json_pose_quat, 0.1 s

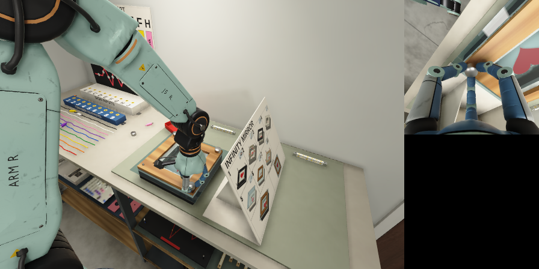R 247 -251 937, -1 0 -100, 95 -32 -1, 21, tips 0 -18 146, 15 10 146, -18 9 146. Base. Camera -147 -246 1445, 79 -8 -61, -7 -100 3
{"arm": {"position": [0.247, -0.251, 0.937], "rotation": [0.001, -0.813, -0.582, 0.003], "gripper": 0.021, "thumb": [0.000, -0.018, 0.146], "index": [0.015, 0.010, 0.146], "middle": [-0.018, 0.009, 0.146]}, "base": [0.000, 0.000, 0.000]}

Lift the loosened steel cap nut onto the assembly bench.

{"arm": {"position": [0.246, -0.251, 0.938], "rotation": [0.003, -0.656, -0.754, 0.002], "gripper": 0.005, "thumb": [0.000, -0.005, 0.139], "index": [-0.001, -0.001, 0.136], "middle": [0.001, 0.000, 0.136]}}
